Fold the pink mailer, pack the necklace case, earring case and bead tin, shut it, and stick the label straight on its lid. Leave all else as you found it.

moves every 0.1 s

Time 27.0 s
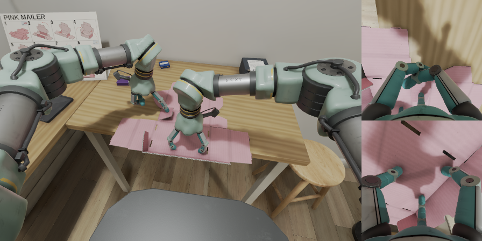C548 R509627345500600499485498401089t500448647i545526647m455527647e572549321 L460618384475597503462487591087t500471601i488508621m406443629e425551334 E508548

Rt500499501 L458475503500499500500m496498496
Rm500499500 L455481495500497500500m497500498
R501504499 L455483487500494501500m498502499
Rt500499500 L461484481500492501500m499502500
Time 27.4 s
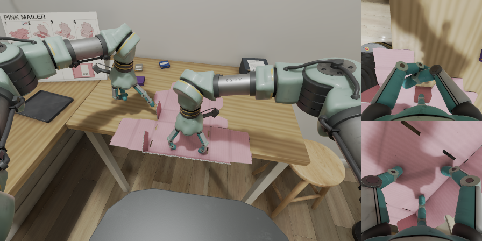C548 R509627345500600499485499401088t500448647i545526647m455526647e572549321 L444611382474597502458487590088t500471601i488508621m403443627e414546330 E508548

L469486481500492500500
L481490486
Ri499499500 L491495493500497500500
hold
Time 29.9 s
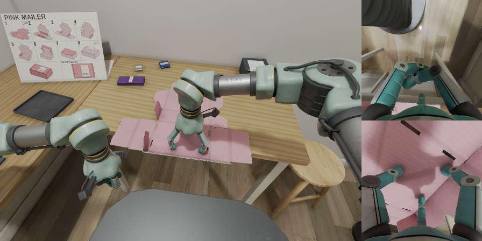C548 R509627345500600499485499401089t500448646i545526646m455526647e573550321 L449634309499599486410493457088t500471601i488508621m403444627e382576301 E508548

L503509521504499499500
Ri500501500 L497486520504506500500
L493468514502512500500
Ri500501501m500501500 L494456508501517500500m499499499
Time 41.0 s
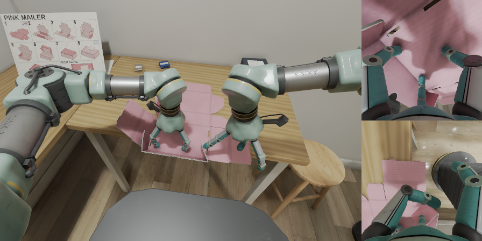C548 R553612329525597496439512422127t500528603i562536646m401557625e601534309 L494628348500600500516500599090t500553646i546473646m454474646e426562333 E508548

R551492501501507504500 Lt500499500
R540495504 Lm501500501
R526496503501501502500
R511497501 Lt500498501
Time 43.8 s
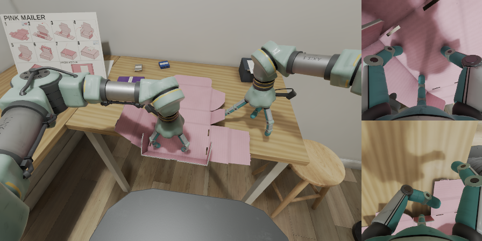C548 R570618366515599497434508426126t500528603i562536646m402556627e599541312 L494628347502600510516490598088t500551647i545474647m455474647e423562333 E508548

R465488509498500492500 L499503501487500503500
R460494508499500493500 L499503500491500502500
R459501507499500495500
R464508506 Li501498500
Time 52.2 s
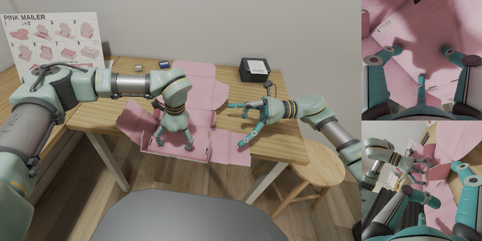C548 R547605360401514508514599503124t500528602i563536647m405555629e615593286 L498627349500600500518500598088t500552647i546474647m456474647e429561334 E508548

R473500501500501500500
R462501502
R458502503 Lt500502500
R465502500500501500500 Lm495499500
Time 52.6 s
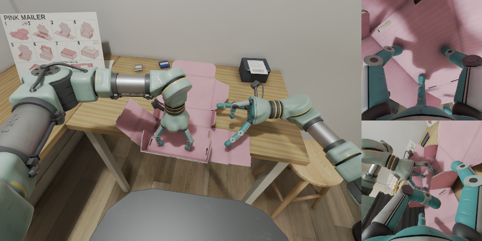C548 R535605361401514509514599503124t500528602i563536647m405555629e611596287 L498627349500600500518500598088t500552647i545474647m456474647e429561334 E508548

R473503495 Li499500500
R483502486501501500500
R490499479503500501500
R495498473505499502500
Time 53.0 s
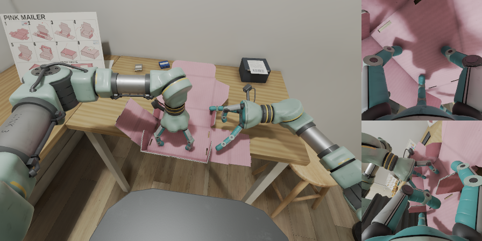C548 R530606358401513509514599504124t500528602i563536647m405555629e610599285 L498627349500600500518500598090t500552647i545474647m454474647e429561334 E508548

R497498470506498504500 Li499501500
R496502468507498505500i499502500
R496506468507499505500i496504499
R494510469508500504500i494507499
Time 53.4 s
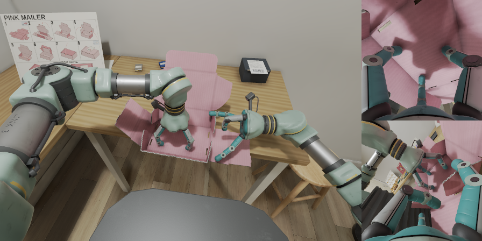C548 R528606347401507509508599514125t500528602i565533646m405555629e613604277 L498627349500600500518500598091t500553647i545474646m454474647e429561334 E508548

R493513472508503503500i491509499 Lt500499500
R490514479507508502500i492511500 Lm498499500
R486512487503514501500i495512500
R486506495497515501500i498514500
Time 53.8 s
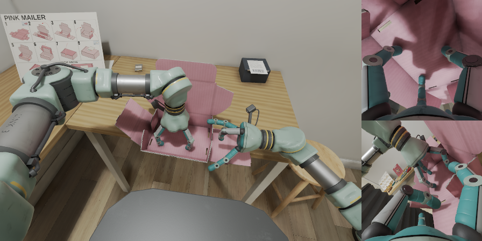C548 R525609341402504517508597523121t500528602i559533647m405555629e614610267 L498627349500600500518500598090t500553647i545474646m454474646e429561335 E508548

R490501501491511502500i500515499
R495499503490505503500i504517497 Lm498499501
R498501503492502502500i508518495 Lm499499501
Ri510518494
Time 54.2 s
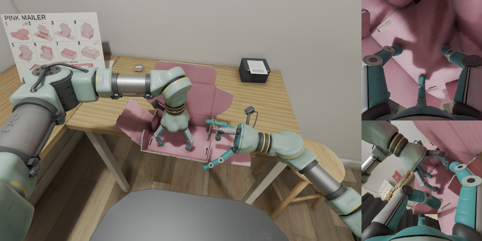C548 R523608341404503526507599516123t500528602i561535648m405555629e614612265 L498627349500600500518500598090t500553647i546474646m454474646e429561335 E508548

R500504501i508516494
Ri505515494 L499504499
Ri502513495 Li499500501
Ri502513495
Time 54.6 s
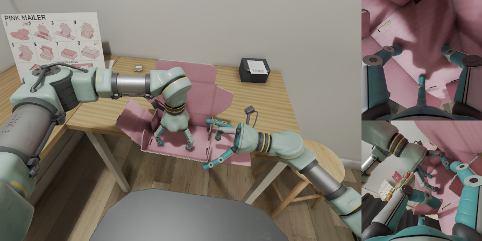C548 R523608341404503527507598516123t500528602i561535647m405555629e614612265 L498627349500600500518500598090t500553647i546474646m454474647e429561335 E508548

Ri503514494
Ri505515495
Ri508517495 Lm500499501
R500505501i505516497
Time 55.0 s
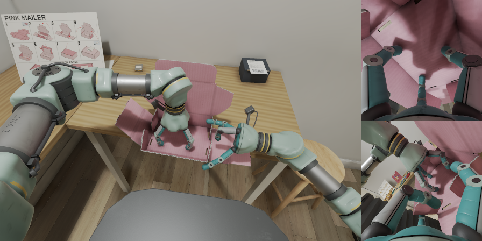C548 R523608341404503527508598516124t500528602i562536646m405555629e614612265 L498627349500600500518500598090t500553647i546474647m454474647e430561335 E508548

R501504503i503515498 Lt500493500i493503500m506503500
R501503506i501514498 Lt500488500i490506500m510506500
R502502508 Lt500488500
Ri503515497 Lt500488500i489506500m511505500
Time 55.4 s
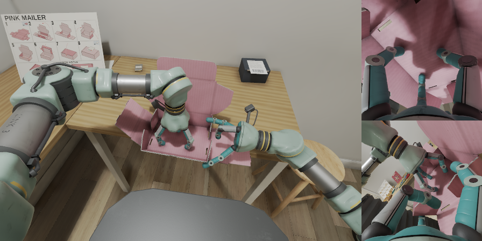C548 R523607343404503527508598516123t500528602i561535647m405555629e614611266 L498627349500600500518500598075t500541647i541477647m458476647e429561335 E508548

Ri505516497 Lt500488500i489506500m511506500
Ri505516495m496503496 Lt500487500i489506500m511506500
Ri505516494 L497496499t500494500i489506500m511506500
Ri504516494 L496479500t500495500i489506500m511506500
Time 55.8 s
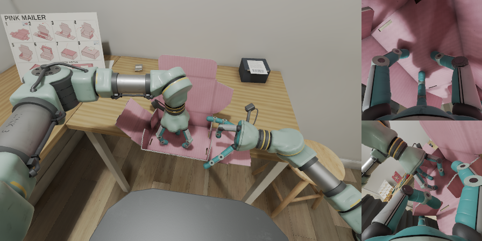C548 R523607343404503527508598516128t500528602i563536647m401558625e614611267 L497627349500600500518500598051t500529647i530483647m469482647e429561335 E508548

Ri504516494m501499501 L494461501500501500500t500495499i496502499m505503499
Ri503516494 L493446501500501499500t500485495i484509494m516509494
L487444502499499498500t500500499i497501500m503502500
Ri502515496 L477447504497496495500t500499499i495503499m505503499
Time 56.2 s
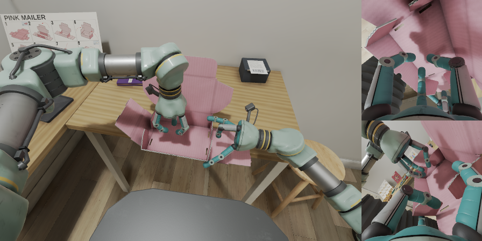C548 R523607343404503527508598516127t500528602i564536645m403556627e614611266 L494610349501600499518500598031t500522645i521488645m479488645e426551335 E508548

Ri502515497 L463453508494491492500t500507502i504498502m497498502
Ri498513499 L447458511492486487500
Ri495512501 L436464513490482484500
R499505500i494511501 L429472515490481482500i501499501
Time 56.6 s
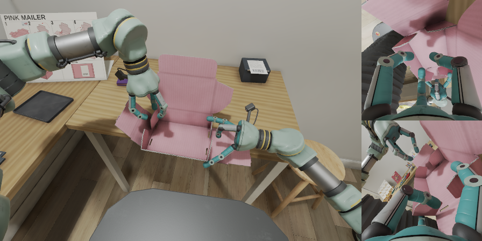C548 R523607343404503527508598516124t500528602i561535648m403556627e614611266 L477596353517598492502508600038t500527646i523487646m477487646e408546328 E508548

L428481516489481481500
Ri499513498 L429492517490483479500
Ri504515496 L432503518490485478500
Ri506515494 L433514520492487478500
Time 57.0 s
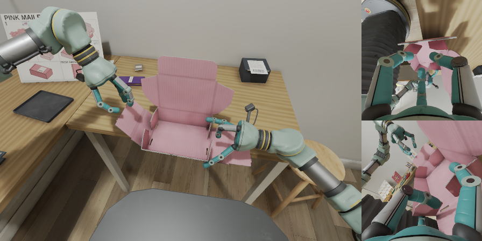C548 R523607343404503527508599515123t500528602i560535649m403556627e615611266 L454593359544589486486522596038t500527646i524486647m477487646e387551313 E508548

Ri505513494 L439523519493488478500
L448529517494490479500
Ri507513494 L465534512495493481500
Ri509514494 L486538506496496484500
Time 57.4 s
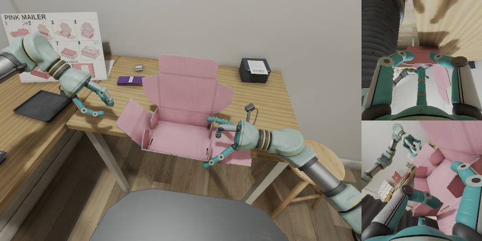C548 R523607343404503527508598515125t500528602i563535645m403556627e615611266 L438603365566574486482533593038t500527646i524486647m477487646e380559305 E508548

Ri508514496 L503538500497498488500
Ri502514498 L511533498498499491500
Ri496513500 L511523497499499494500
Ri493511501 L507513498
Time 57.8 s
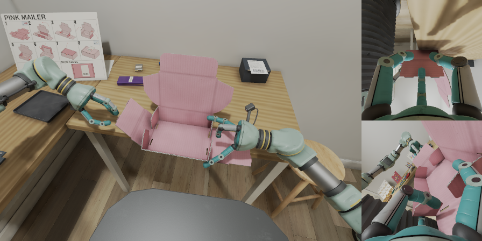C548 R523607343404503527508598516126t500528602i565535646m403556627e615611266 L440614364574566485485537592038t500527646i524486647m477487646e381567305 E508548

Ri492510502
Ri493511501
Ri496513499 L501498499
Ri500514496
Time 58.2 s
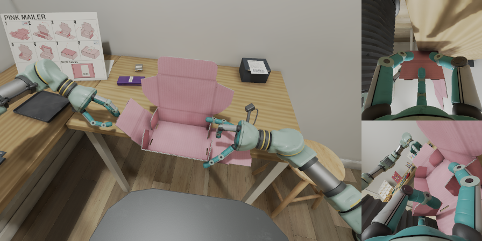C548 R523607343404503527508599515122t500528602i558534649m403556627e615611266 L441615364574566485485538591038t500527646i524486647m477487646e381568304 E508548

Ri504514494
Ri503513495
Ri506513494
Ri509514494
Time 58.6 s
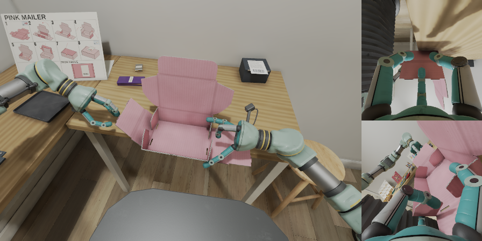C548 R523607343404503527508599515123t500528602i559535647m403556627e615611266 L440615364574566485485537591038t500527646i524486647m477487646e382568304 E508548

Ri512515494
Ri509514495
Ri503514497
Ri498513499
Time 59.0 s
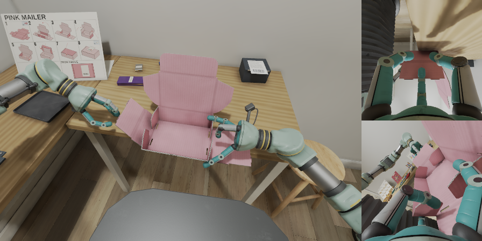C548 R523607343404503527508598516128t500528602i566535645m403556627e615611266 L440615364574566485485537591038t500527646i524486647m477487646e382568305 E508548

Ri493511501
Ri490510503 L510497497499500498500
Ri490510502 L523495494499500496500
Ri494512501 L535491491499500494500
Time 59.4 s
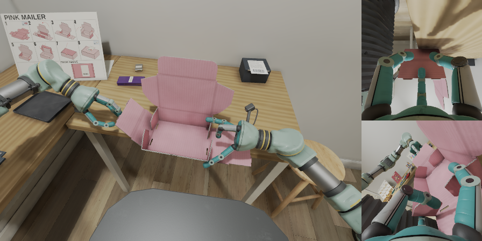C548 R523607343404503527508599515122t500528602i557534649m403556627e615611266 L445614363576563485486539591038t500527646i524486647m477487646e382568304 E508548

Ri500514497 L540487490499500494500
Ri506515494 L541485490499500494500
Ri504511495 L542485490499500494500
Ri505510495 L540488491499500495500
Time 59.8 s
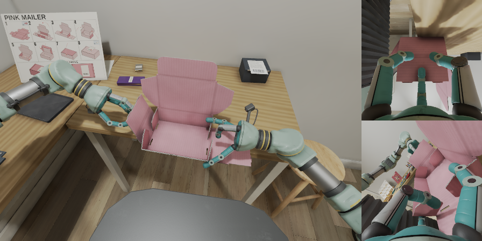C548 R523607343404503527508599515122t500528602i558535648m403556627e615611266 L459609360580558484489541591038t500527646i524486647m477487646e383570305 E508548

Ri507510495 L537491492
R500505497i511512494 L527494494m499500501
R500507494i512515494 L515497496500500499500
R499509491i508515496 L505498498
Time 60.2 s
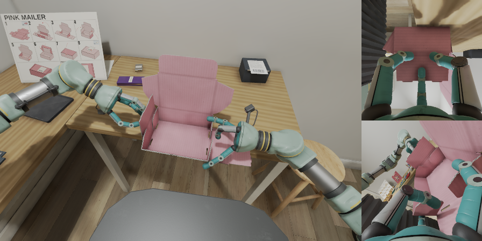C548 R523607342404503527508598516127t500528602i567534645m403556627e615611266 L467608358581556484490541590038t500527646i524486647m477487647e385572307 E508548

R499510491i501515498
R500509493i497513500 Lm499499500
Ri495512501
Ri495512501 Lm498499500
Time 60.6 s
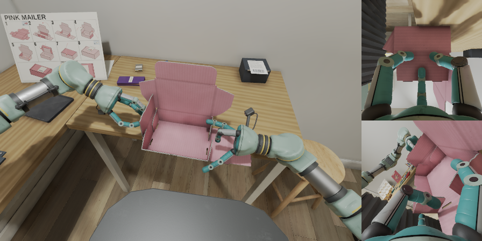C548 R523609340404503527508598516126t500528602i565532647m403556627e615612264 L467608358581556484490541590038t500527646i524486647m477487646e385572307 E508548

R501505499
Ri496513499
Ri498514497
Ri499514495
Lm499499501
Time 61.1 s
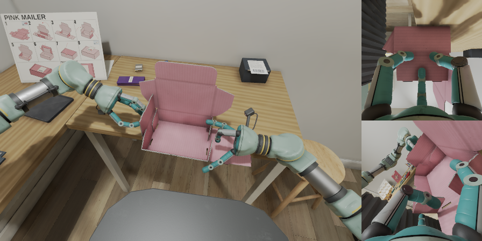C548 R523609340404503527508598516125t500528602i564532647m403556627e615612264 L467608358581556484490541590039t500527646i524486647m476486646e385572307 E508548

Ri500515495m506497506
Ri502516495m514492512
Ri503516496m515492512
Ri501515499m515491511
